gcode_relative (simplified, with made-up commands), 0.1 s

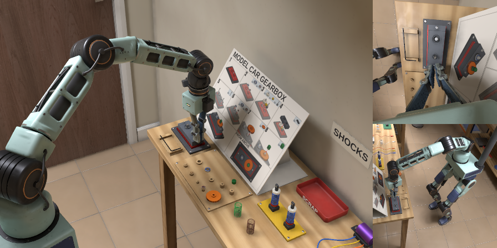R 655 68 49, 0 0 -100, 100 8 0, 5. Base. Camera -190 -873 1104, 50 60 -62, 76 -65 -1

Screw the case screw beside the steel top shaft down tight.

G91 G1 X-0.4 Y0.1 Z-0.4 A0.0 B0.0 C-4.1 S0.0
